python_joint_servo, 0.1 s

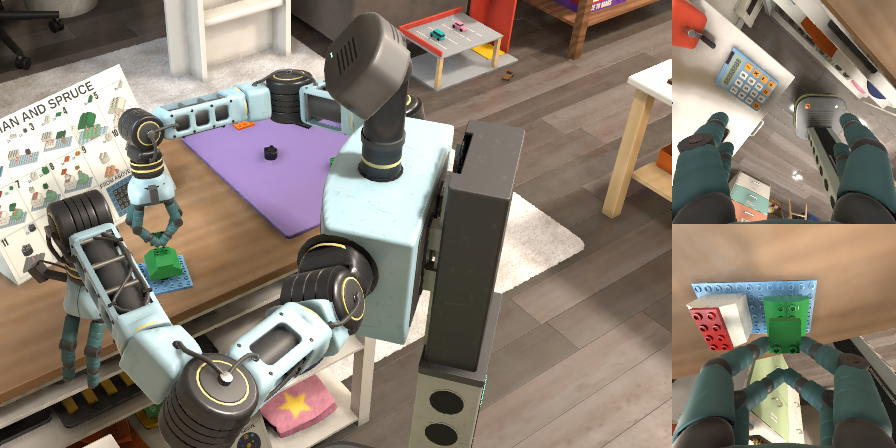R joints 75 32 -77 85 -89 90 16, 493 -93 113, -15 20 -97, -81 -58 1, 24, tips 19 -19 130, 19 21 131, -19 5 126, -19 -5 126. L joints 151 77 -129 120 111 -102 131, 369 325 286, 0 0 -100, 0 -100 0, 112, tips 19 66 131, 19 -66 131, -19 -66 131, -19 66 131. Torso joints 640. Base. Camera -160 1094 1231, 19 -75 -63, -96 -27 3
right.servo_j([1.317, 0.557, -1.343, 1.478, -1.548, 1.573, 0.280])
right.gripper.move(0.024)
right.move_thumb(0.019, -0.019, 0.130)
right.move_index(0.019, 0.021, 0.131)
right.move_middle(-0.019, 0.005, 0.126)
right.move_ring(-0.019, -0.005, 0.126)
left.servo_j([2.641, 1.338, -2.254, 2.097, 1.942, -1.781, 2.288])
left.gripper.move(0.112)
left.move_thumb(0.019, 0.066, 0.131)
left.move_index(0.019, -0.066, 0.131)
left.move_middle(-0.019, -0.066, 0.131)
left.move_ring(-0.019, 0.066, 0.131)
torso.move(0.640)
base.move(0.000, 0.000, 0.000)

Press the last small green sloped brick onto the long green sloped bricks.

right.servo_j([1.305, 0.542, -1.352, 1.472, -1.560, 1.558, 0.270])
right.gripper.move(0.010)
right.move_thumb(0.018, 0.009, 0.116)
right.move_index(0.018, -0.025, 0.100)
right.move_middle(-0.019, -0.022, 0.106)
right.move_ring(-0.019, 0.022, 0.106)
